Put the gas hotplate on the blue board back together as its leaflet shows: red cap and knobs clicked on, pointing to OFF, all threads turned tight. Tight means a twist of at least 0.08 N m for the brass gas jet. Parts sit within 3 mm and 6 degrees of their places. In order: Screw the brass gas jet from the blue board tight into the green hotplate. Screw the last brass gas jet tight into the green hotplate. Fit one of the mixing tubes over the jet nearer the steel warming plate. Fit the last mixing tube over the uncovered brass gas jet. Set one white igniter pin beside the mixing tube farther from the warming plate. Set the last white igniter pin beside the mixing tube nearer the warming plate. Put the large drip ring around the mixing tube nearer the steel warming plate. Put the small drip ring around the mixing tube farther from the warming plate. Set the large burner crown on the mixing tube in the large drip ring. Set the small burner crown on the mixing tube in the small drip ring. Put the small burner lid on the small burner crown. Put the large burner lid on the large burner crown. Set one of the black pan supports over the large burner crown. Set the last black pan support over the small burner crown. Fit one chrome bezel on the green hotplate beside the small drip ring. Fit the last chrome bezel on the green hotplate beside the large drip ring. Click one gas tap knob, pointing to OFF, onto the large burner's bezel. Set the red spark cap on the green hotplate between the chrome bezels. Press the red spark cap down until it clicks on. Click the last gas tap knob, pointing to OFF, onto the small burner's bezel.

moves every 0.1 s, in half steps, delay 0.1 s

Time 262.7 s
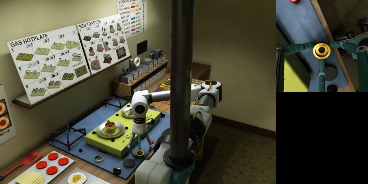C526 R500721514500600500506500400043t500472699i524514700m475514700e587637525

Rt500499500i499500500m501500500
Rt500504499i494497498m505496498
Rt500508497i489494496m511493496
Rt500509498
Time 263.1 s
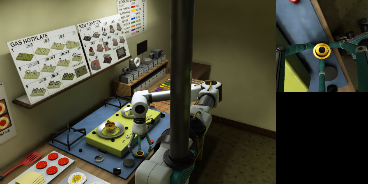C526 R500721514500600500506500400040t500474699i522513699m477513699e587637525

Ri490494497
hold
hold
R499468497
R499438497
